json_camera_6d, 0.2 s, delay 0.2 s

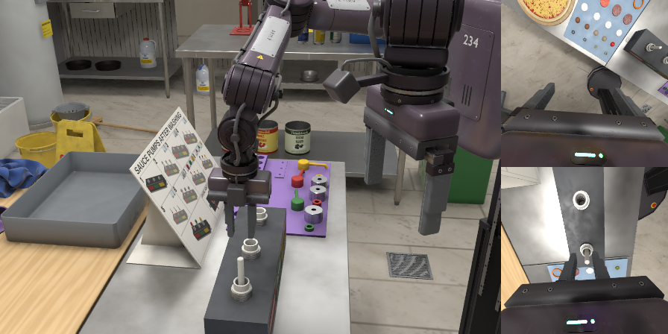R -18 121 1036, 1 90 44, 99 6 -15, 28. L 171 34 621, 2 90 44, -29 -42 86, 110. Base. Camera 1601, -2 -90 -44
{"right": {"position": [-0.018, 0.121, 1.036], "rotation": [0.160, -0.434, 0.887, 0.987, 0.059, -0.149], "gripper": 0.028}, "left": {"position": [0.171, 0.034, 0.621], "rotation": [-0.956, 0.146, -0.255, -0.294, -0.416, 0.861], "gripper": 0.110}, "base": [0.000, 0.000, 0.000]}

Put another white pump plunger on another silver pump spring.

{"right": {"position": [-0.014, 0.077, 1.127], "rotation": [0.160, -0.437, 0.885, 0.987, 0.054, -0.151], "gripper": 0.028}, "left": {"position": [0.170, 0.032, 0.622], "rotation": [-0.956, 0.147, -0.255, -0.293, -0.414, 0.861], "gripper": 0.110}, "base": [0.000, 0.000, 0.000]}
